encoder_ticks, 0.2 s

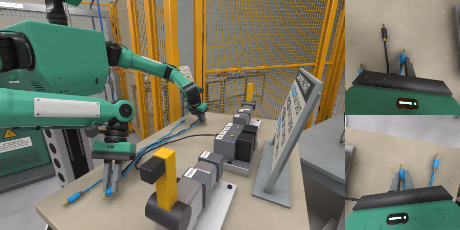R joints 75 38 -101 107 -125 99 146, 543 -239 37, 16 -46 -87, -95 -33 0, 14. L joints 57 53 -77 101 -137 96 120, 581 397 27, 15 47 -87, 95 -32 -1, 14. Torso joints 675. Camera 884 -474 352, -48 83 -30, 87 49 -5
2901,2475,894,3270,626,3170,3706,14,2696,2649,1174,3201,487,3137,3417,14,675

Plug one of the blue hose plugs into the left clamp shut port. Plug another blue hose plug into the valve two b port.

2952,2487,903,3318,649,3187,3665,0,2718,2678,1178,3248,494,3133,3365,0,674
